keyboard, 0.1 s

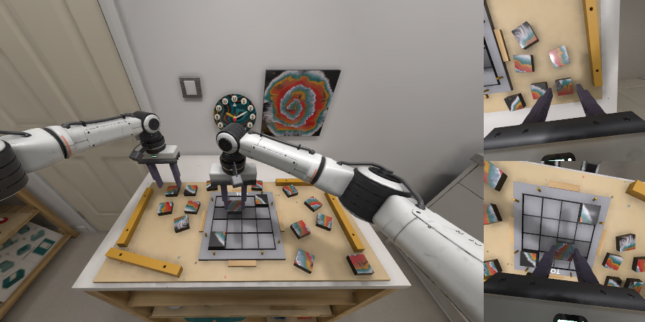R -24 456 342, 0 100 0, -100 0 -1, 45. L -285 463 448, 0 100 -1, -100 0 -2, 62. Base. Head 0 38. Camera 1369, 0 61 79, 100 0 0

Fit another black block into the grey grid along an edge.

R> f3 x8 L> f4 q1
